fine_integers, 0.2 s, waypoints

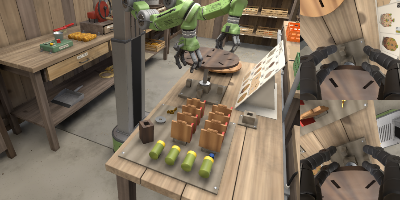R 413 -353 1007, 5 13 -99, -94 34 0, 50, tips 18 -33 146, 18 33 146, -18 33 147, -18 -33 146. L 528 -32 1008, -4 -12 -99, 94 -34 0, 50, tips 18 33 147, 18 -33 147, -18 -33 147, -18 33 146. Base. Camera 680 -1318 1414, -37 77 -52, 90 44 1
41255,-35258,100689,-17388,24780,1156,4990,1796,-3322,14646,1842,3268,14643,-1842,3297,14674,-1842,-3333,14631,52827,-3203,100763,25068,17609,-1628,4953,1842,3299,14675,1842,-3254,14666,-1842,-3304,14687,-1842,3297,14602,0,0,0

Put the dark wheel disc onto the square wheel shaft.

41346,-34990,97689,-17485,24735,1178,5036,1796,-3280,14647,1842,3249,14644,-1842,3325,14670,-1842,-3210,14657,52556,-3559,98163,24999,17499,-1768,5021,1842,3314,14674,1842,-3161,14654,-1842,-3161,14654,-1842,3273,14671,8,-48,-3
